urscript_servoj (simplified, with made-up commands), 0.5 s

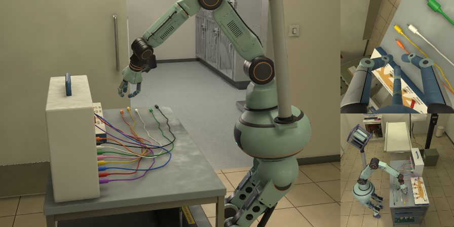R joints -4 22 102 -45 35 -70, 562 -58 111, 35 -38 -86, -24 85 -47, 23, tips 0 -19 147, 17 10 147, -17 10 147. Torso joints 272. Base. Camera 329 1868 621, 2 -95 -30, -100 -1 -1
servoj([-0.0761, 0.3875, 1.7866, -0.7924, 0.6192, -1.2220])
rq_move(214)
set_thumb([0.000, -0.019, 0.147])
set_index([0.017, 0.010, 0.147])
set_middle([-0.017, 0.010, 0.147])
set_torso([0.272])
set_base([0.000, 0.000, 0.0000])

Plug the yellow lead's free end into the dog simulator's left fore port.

servoj([-0.0590, 0.4194, 1.9951, -1.4219, 0.5645, -0.9140])
set_base([0.000, 0.000, 0.0001])
